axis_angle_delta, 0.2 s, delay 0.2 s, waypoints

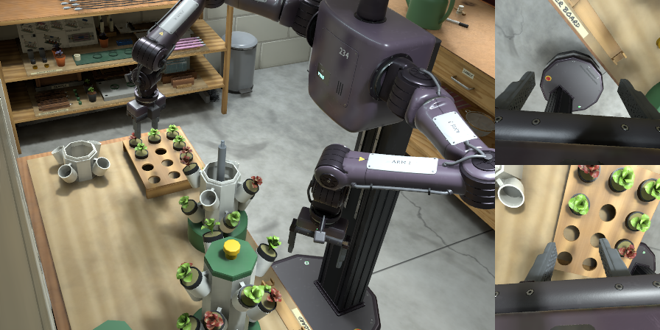R 542 -333 190, -1 -16 -99, -93 -35 6, 55. L 324 304 188, 0 0 -100, 69 -72 0, 110. Base. Camera 926 983 1138, -39 -68 -62, -89 44 8

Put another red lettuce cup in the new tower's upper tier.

right position: 0.1 -6.9 -2.7; rotation: -0.66 -0.24 -0.71 16.7
left position: 0.0 0.0 0.0
base: 0.0 0.1 0.0
